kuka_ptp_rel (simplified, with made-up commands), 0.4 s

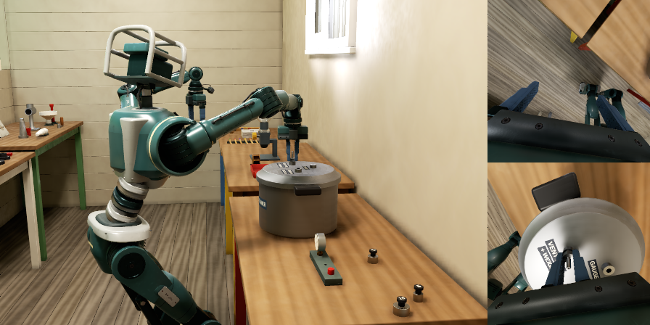R joints 115 8 -119 59 -56 83 162, 568 -67 252, 0 0 -100, 87 -50 0, 17. L joints 152 69 -133 92 110 -106 18, 401 440 351, 0 0 -100, 0 -100 0, 110. Torso joints 331. Base. Camera -506 -1622 629, 47 86 -20, 87 -49 -1

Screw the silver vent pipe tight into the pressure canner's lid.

R: PTP_REL {A1 0.00, A2 0.02, A3 0.08, A4 0.06, A5 -0.03, A6 0.02, A7 -0.22}
R: GRIP(27.7)
L: PTP_REL {A1 0.06, A2 0.07, A3 0.00, A4 0.05, A5 -0.03, A6 -0.04, A7 0.00}
